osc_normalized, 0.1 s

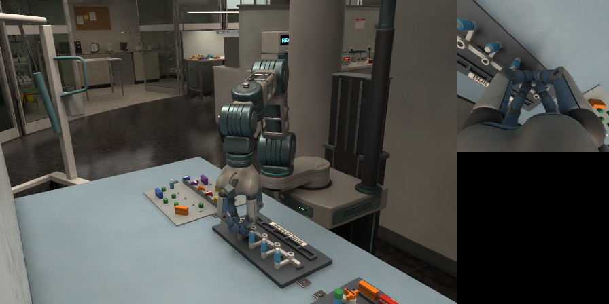R 521 257 52, 0 0 -100, 1 -100 0, 10, tips 0 -14 158, 15 0 158, 0 16 158, -14 0 158. Base. Camera 928 916 502, -47 -82 -32, -86 51 -3

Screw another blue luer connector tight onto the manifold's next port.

[-0.004, -0.004, 0.003, 0.000, 0.000, 0.308, 0.77, 0.000, -0.017, -0.004, 0.017, 0.000, -0.004, 0.000, 0.017, -0.004, -0.018, 0.000, -0.004, 0.000, 0.000, 0.000]
